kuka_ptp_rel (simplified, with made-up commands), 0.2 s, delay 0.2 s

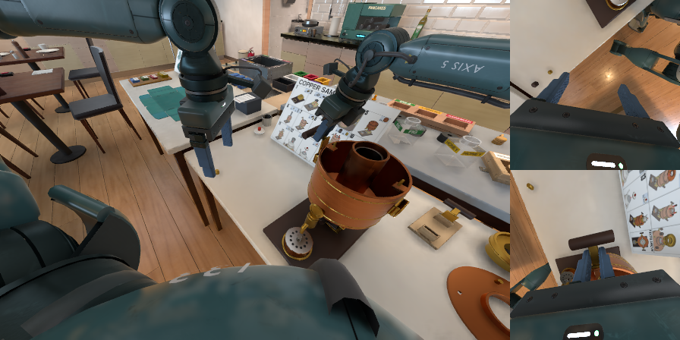R joints 109 15 -101 76 -72 72 2, 542 10 246, 16 24 -96, 84 -53 0, 15. L joints 143 52 -121 125 123 -84 -18, 330 200 282, 0 0 -100, -99 -15 0, 90. Torso joints 315. Base. Head 22 45. Camera 105 30 506, 66 26 -70, 37 -93 0

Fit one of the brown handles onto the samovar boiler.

R: PTP_REL {A1 -0.36, A2 0.02, A3 -0.18, A4 0.18, A5 -0.31, A6 -0.40, A7 0.11}
R: GRIP(6.1)
